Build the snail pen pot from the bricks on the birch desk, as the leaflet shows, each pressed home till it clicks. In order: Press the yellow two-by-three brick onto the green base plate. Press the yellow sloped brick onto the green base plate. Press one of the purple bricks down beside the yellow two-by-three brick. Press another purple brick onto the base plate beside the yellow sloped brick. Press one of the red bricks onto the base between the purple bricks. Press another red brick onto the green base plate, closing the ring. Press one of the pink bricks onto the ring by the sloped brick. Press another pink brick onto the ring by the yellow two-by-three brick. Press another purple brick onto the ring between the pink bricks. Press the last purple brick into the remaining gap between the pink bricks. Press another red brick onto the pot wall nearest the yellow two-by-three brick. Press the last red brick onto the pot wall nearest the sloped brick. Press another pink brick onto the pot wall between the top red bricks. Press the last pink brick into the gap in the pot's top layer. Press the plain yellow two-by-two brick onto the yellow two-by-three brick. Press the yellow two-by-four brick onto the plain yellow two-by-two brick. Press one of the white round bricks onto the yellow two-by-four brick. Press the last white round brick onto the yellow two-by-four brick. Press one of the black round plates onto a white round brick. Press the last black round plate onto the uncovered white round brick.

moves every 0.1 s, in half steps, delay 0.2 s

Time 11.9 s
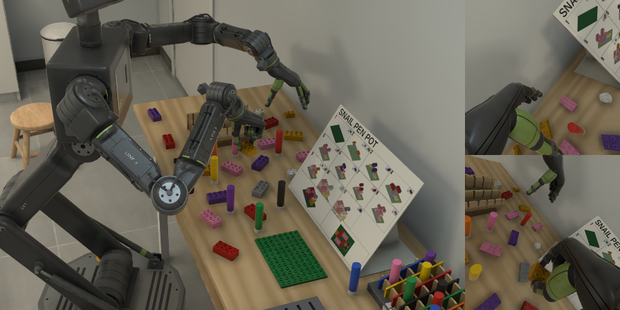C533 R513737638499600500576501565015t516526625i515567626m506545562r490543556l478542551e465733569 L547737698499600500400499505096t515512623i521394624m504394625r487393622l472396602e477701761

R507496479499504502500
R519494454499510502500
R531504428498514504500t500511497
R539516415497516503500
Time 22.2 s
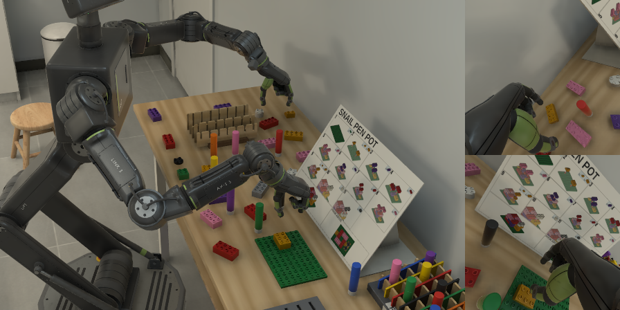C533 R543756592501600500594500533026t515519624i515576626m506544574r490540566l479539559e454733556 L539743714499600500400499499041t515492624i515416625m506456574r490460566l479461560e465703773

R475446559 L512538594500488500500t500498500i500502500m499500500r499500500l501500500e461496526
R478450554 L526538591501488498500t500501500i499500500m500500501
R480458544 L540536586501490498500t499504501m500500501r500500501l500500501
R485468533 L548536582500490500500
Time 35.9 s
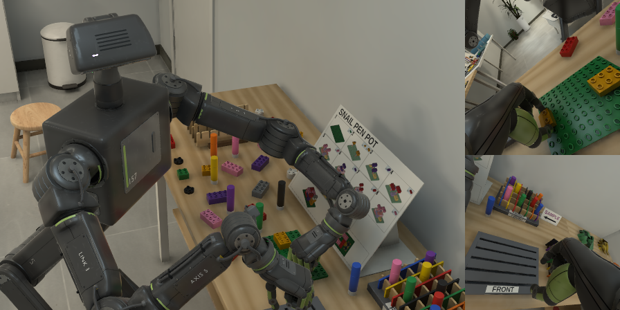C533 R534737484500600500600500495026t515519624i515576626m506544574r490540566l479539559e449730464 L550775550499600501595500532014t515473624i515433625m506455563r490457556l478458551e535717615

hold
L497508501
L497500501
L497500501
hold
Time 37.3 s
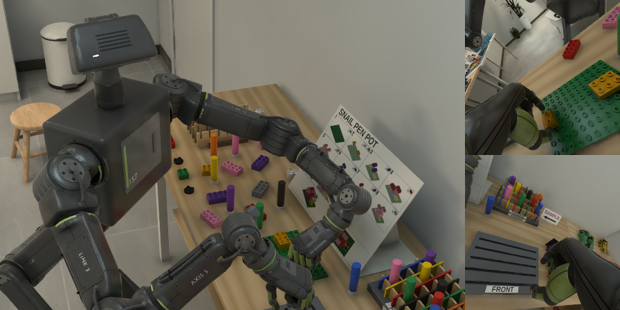C533 R534737483500600500600500495026t515519624i515576626m506544574r490540566l479539559e449730464 L550771550499600501593501536022t515479624i515427625m506456564r490458557l478459551e535717617

L529434557500440500500m500500505r500500503l501501506e500474597
L529438557500438500500m500500504r500500502e492474593
L530438555500438500500m500500503r500500502
L528436555498440499500r500500502
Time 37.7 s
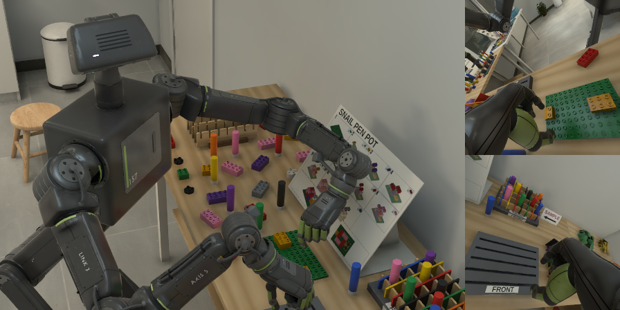C533 R534737484500600500600500495026t515519624i515576626m506544574r490540566l479539559e449730464 L556757561499600501573500569026t515482624i515425625m506456572r490460562l479461557e536711634

L526438554500440500500r500500502
L528438555500440500500r500500502
L529438553500440500500
L527440552500442500500
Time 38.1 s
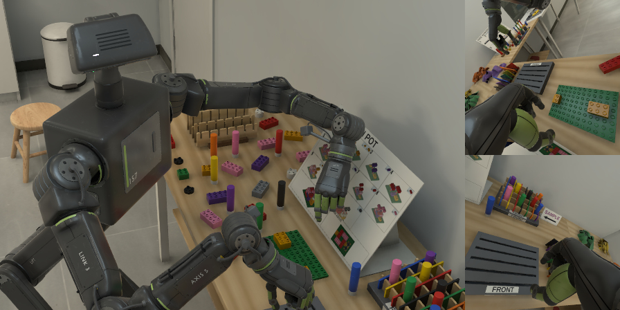C533 R534737484500600500600500495026t515519624i515576626m506544574r490540566l479539559e449730464 L563743573499600500534500594026t515482624i515425625m506456574r490460565l479461559e532705653

R498498499 L525444547501446498500
L521452540501452498500e478472538
L516462532500464500500e486474525
L511474523502474501500
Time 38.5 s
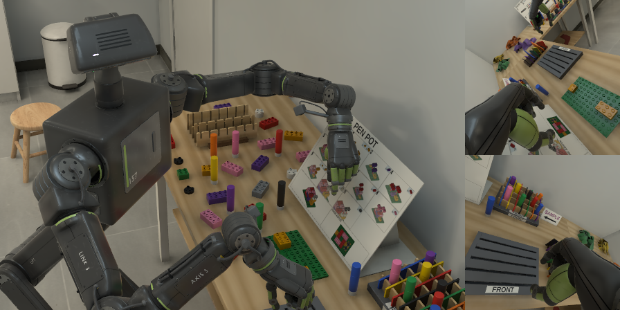C533 R534737484500600500600500495026t515519624i515576626m506544574r490540566l479539559e449730464 L569731584500600500491500600026t515482624i515425625m506456574r490460566l479461559e526699666

L503486512502486501500
hold
hold
hold
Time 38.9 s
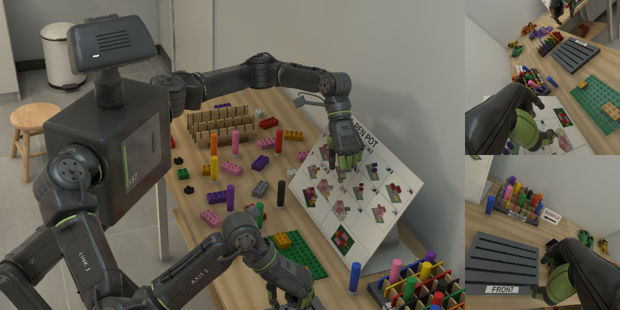C533 R534737484500600500600500495026t515519624i515576626m506544574r490540566l479539559e450730464 L571726588500600500475499597026t515482624i515425625m506456574r490460566l479461559e524695670

hold
hold
L497498497
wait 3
B499501502
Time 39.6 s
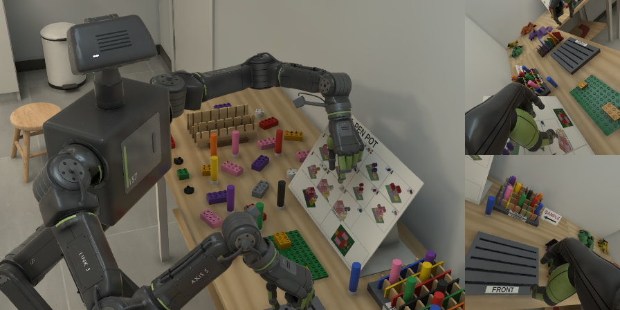C533 R534737484500600500600500495026t515519624i515576626m506544574r490540566l479539559e450730464 L571727588500600501475499597026t515482624i515425625m506456574r490460566l479461559e524695670

B496505507
B493510515
B489516524
B484521532
B480526540
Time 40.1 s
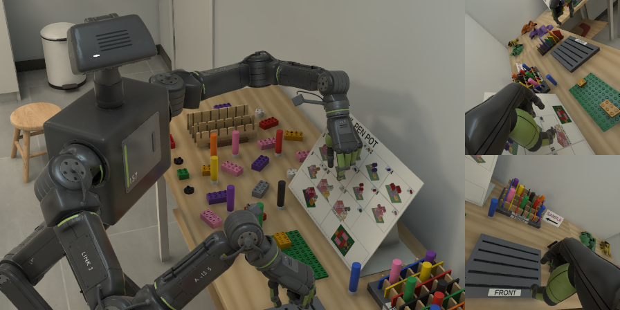C533 R536737488500600500600500497026t515519624i515576626m506544574r490540566l479539559e452730467 L570727593500600501473499596026t515482624i515425625m506456574r490460566l479461559e521695675

B477531547
B473535553
B470538559
B467541565
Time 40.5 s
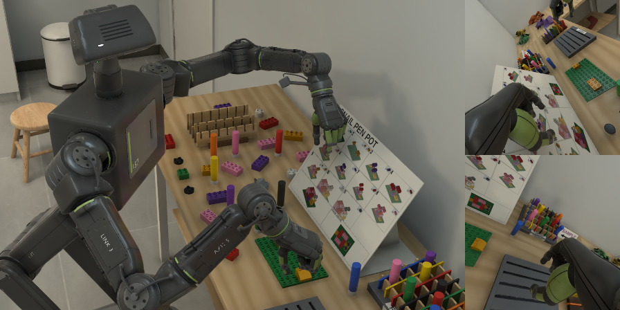C533 R542737515500600500600500509026t515519624i515576626m506544574r490540566l479539559e461730484 L564726624500600501462499592026t515482624i515425625m506456574r490460566l479461559e505695699

B465544570
B462547574
B460549578
B460549578
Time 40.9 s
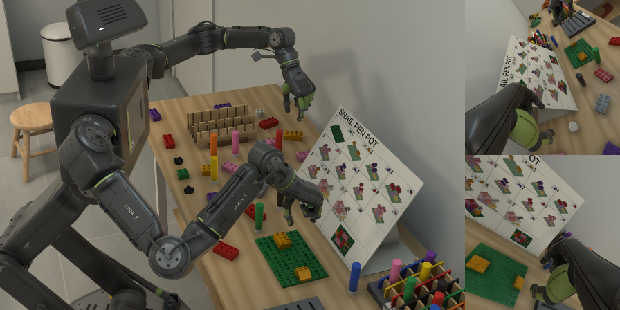C533 R546737561500600500596500528026t515519624i515576626m506544574r490540566l479539559e473730514 L547727671499600500445499583026t515482624i515425625m506456574r490460566l479461559e474695734

L497496497 B458551581
B457552582
B458552582
B459550580
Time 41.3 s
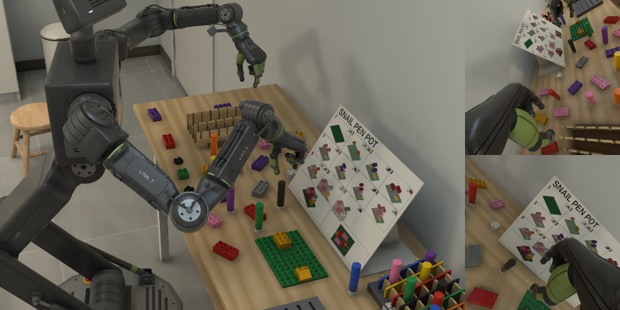C533 R538737617500600500586500550026t515519624i515576626m506544574r490540566l479539559e478730554 L512727724499600500426499568026t515482624i515425625m506456574r490460566l479461559e427695767

B459549578
B460548576
B463546573
B466544569
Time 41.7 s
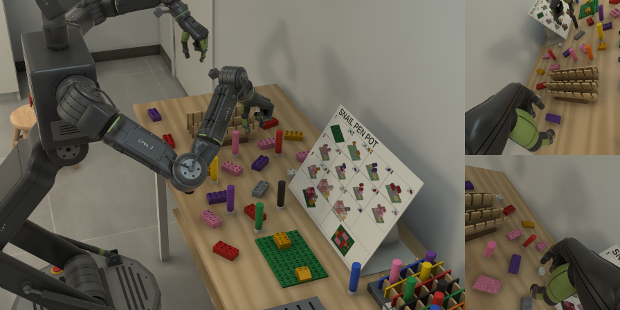C533 R517737670500600500571500570026t515519624i515576626m506544574r490540566l479539559e474730594 L465727768499600500412499547026t515482624i515425625m506456574r490460566l479461559e372695789

B468541564
B471537557
B474533551
B478529545
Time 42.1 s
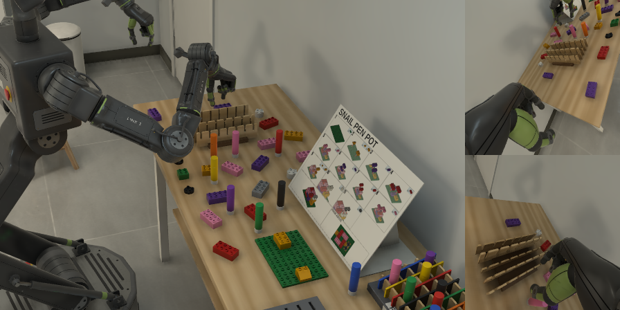C533 R488737711500600500555500584026t515519624i515576626m506544574r490540566l479539559e462730628 L417727796500600500404500528026t515482624i515425625m506456574r490460566l479461559e322695796

B482523537
B486519529
B490514521
B494509513
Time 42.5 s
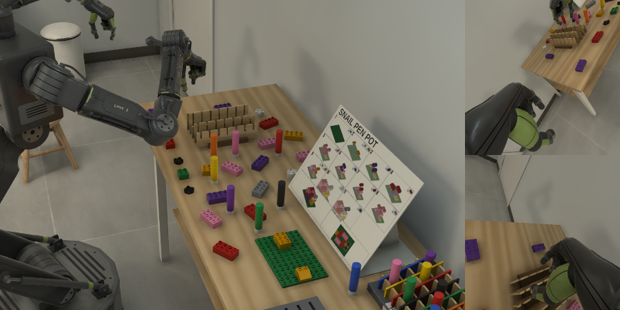C533 R464737734500600500543500590026t515519624i515576626m506544574r490540566l479539559e451730648 L382726808500600500401500514026t515482624i515425625m506456574r490460566l479461559e289695795

B497504506
hold
hold
hold
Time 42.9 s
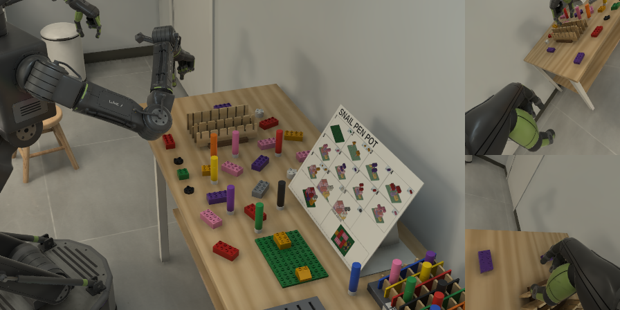C533 R456737740500600500539500592026t515519624i515576626m506544574r490540566l479539559e447730654 L371727811500600500400500509026t515482624i515425625m506456574r490460566l479461559e278695794

hold
hold
hold
hold
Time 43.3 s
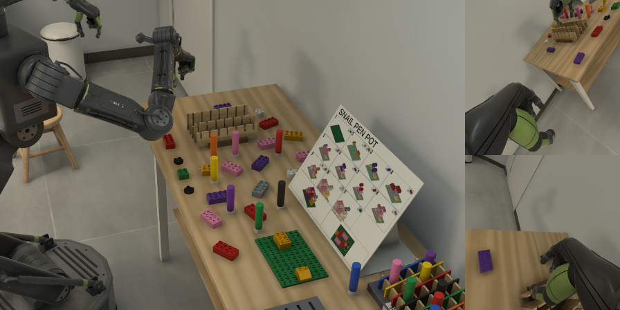C533 R457737740500600500539500592026t515519624i515576626m506544574r490540566l479539559e447730654 L371727810499600500400499510026t515482624i515425625m506456574r490460566l479461559e278695794

hold
R485514509500512500500t500494500i500505499
R468532521500528500500
R453550531500542500500i500505500
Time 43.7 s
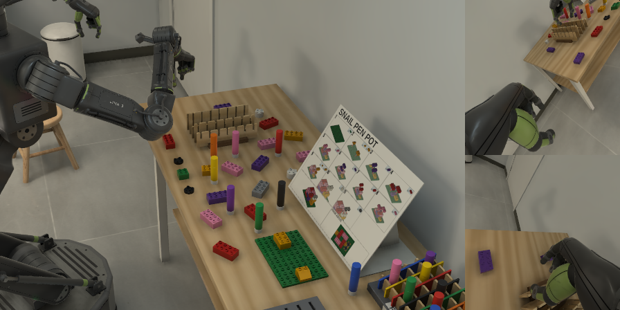C533 R457737740500600500540500592026t515518624i515576626m506544574r490540566l479539559e447730654 L371727810499600500400499510026t515482624i515425625m506456574r490460566l479461559e278695794

R444560540500550500500
R438566544501554498500
R439566542501554498500
R446560537500548500500
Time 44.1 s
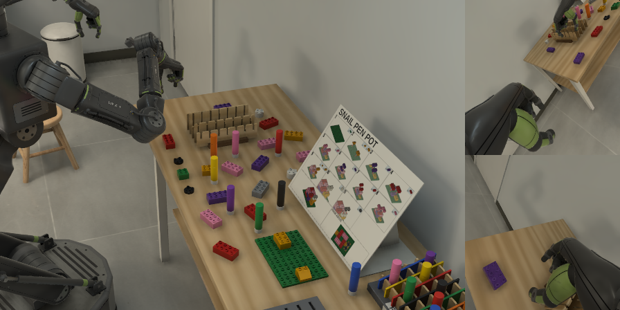C533 R446749748500600500568500574035t515513624i515582625m506544574r490540566l479539559e440736662 L371727810499600500400499510026t515482624i515425625m506456574r490460566l479461559e278695794

R455552532500542500500
R468544521501530498500
R482534511501518498500
R493518501
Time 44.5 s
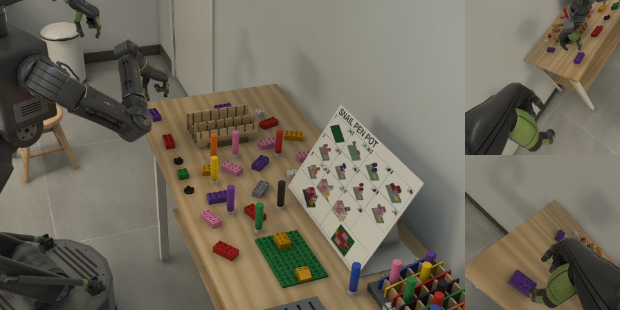C533 R435762757500600500589500546035t515513624i515582626m506544574r490540566l479539559e428743674 L371727811499600500400499510026t515482624i515425625m506456574r490460566l479461559e278695794

R498504499
hold
hold
R494522495499500502500t501506500i500495500
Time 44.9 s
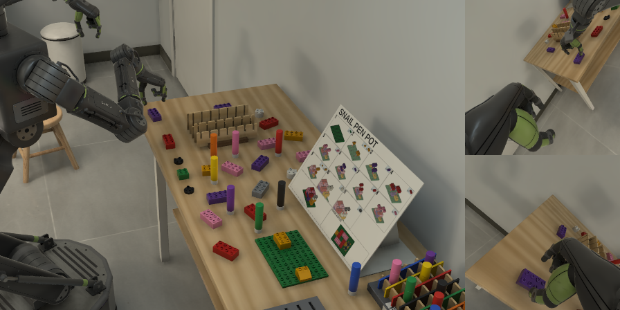C533 R433766758500600500591500541035t515513624i515582626m506544574r490540566l479539559e425745676 L371727810499600500400499510026t515482624i515425625m506456574r490460566l479461559e278695794

R489546495
R494548495498500499500t500506500i500495500
R497534497t500504500i500495500
R499518497t500503500i500495500
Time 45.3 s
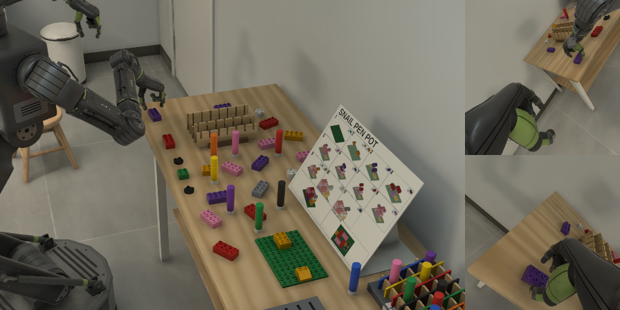C533 R432772757499600500591501541028t515518624i515577626m506544574r490540566l479539559e423747675 L371727810499600500400499510026t515482624i515425625m506456574r490460566l479461559e278695794

Rt500503500i500495500
Rt500503500i500495500
R501496498t500504500i500494500
Rt500504500i500494500
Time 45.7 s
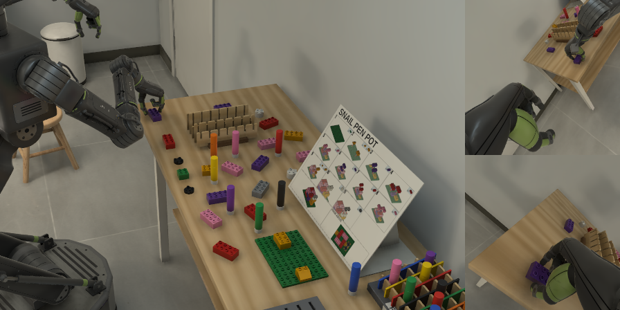C533 R432776757500600499591500541021t515521624i515572626m506544574r490540566l479539559e422749674 L371727810499600500400499510026t515482624i515425625m506456574r490460566l479461559e278695794

Rt500504500i500494500
Rt500501500i500497499
Rt500506499i501493498m500500499r500500499l500500499
Rt500510498i501490497m500500497r500500497l501500497
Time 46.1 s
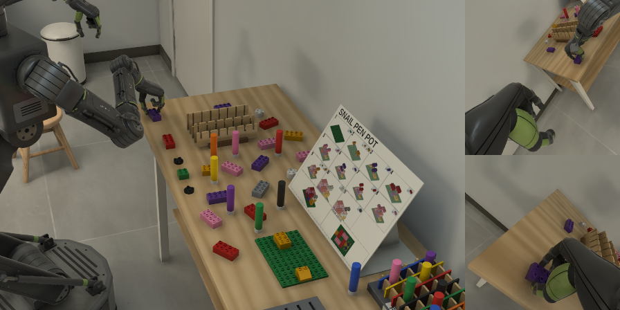C533 R432776757500600499591500541017t515524625i515567626m506544574r490540566l479539559e422749674 L371727810499600500400499510026t515482624i515425625m506456574r490460566l479461559e278695794

Rt500512497i501489497
R502494496t501513497i501489497m500500497r500500497l501501497
R505476494m500500497r500500497l501501497e513490501
R513456491i502488497m500500497r500500497e521482503
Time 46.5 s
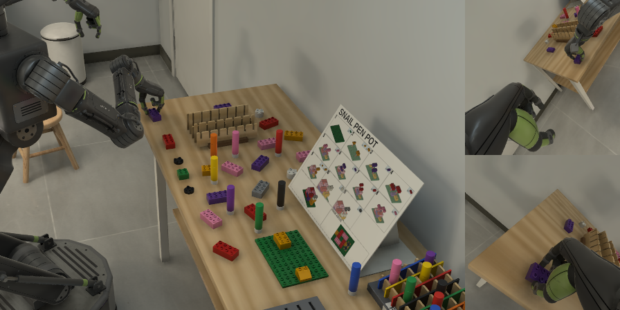C533 R432776757500600499591500541015t515525624i515566625m506544571r490540563l479539557e422749674 L371727810499600500400499510026t515482624i515425625m506456574r490460566l479461559e278695794

R535444481m500500497r500500497l500500498
R555438470
R566436462502500501500m500500497r500501497l500500498
R569438461
